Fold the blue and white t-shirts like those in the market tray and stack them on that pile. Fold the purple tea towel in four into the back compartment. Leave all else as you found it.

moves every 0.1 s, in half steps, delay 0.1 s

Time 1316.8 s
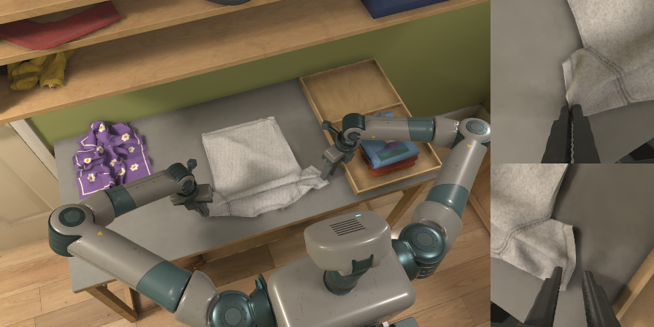C560 R562842432483598489577520560034e655766419 L453843397520598499598480497004e384741344

R471428478506514488500e457460532
R450438467506516488510
R434456461506514488500
R424474460505514491509
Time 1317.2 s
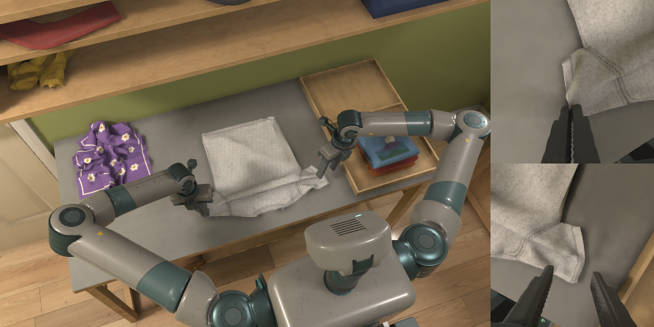C560 R556831428489599494583513554053e648760424 L453843397520598499598480497004e384741344

R414484458505514491500
R404490455505514491510
R397492451505514491500e368490551
R393494451504514493510
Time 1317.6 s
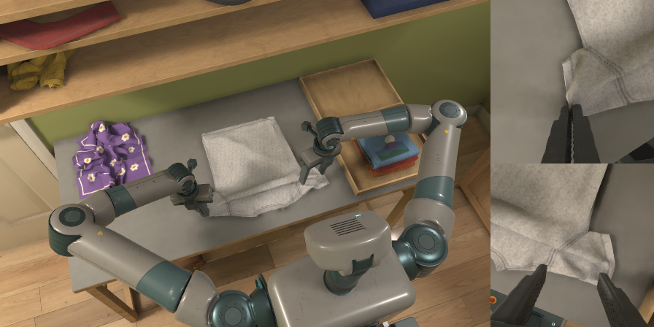C560 R541829421494600497588507548072e629759433 L453843397520598499598480497004e384741344

R392494453504514493500
R393494454504514493509
R397496455504514493500
R397506455503516495507
